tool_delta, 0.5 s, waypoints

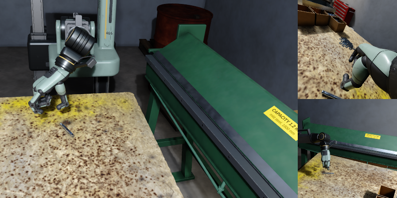R -239 553 839, 4 99 -15, -78 -7 -63, 26, tips 16 18 106, 16 75 108, 6 44 74, -10 40 66. Camera 1544, 5 49 87, 99 -10 0

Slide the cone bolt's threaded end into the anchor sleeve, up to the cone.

done
